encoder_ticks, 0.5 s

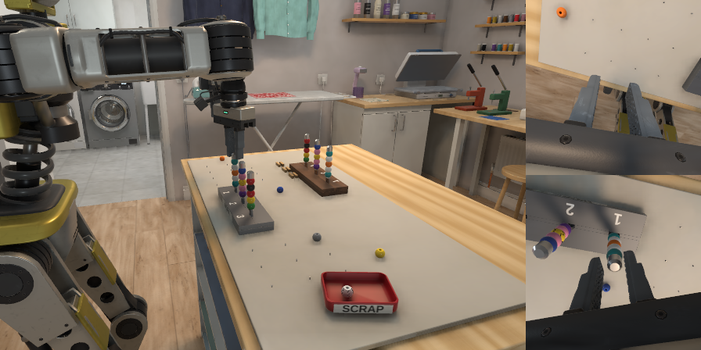R joints 93 4 -99 84 -86 82 -126, 420 54 957, 0 0 -100, -42 91 0, 25. L joints 98 64 -94 108 -85 92 -131, 418 294 1017, 0 0 -100, 9 -100 0, 30. Torso joints 439. Base. Camera 228 -818 1213, 28 90 -33, 96 -29 0
3107,2093,924,3002,1069,2977,619,25,3167,2773,977,3277,1076,3097,562,30,439,0,0,2048

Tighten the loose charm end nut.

3098,2095,934,3002,1060,2986,197,0,3167,2774,977,3277,1076,3097,562,30,439,0,0,2048
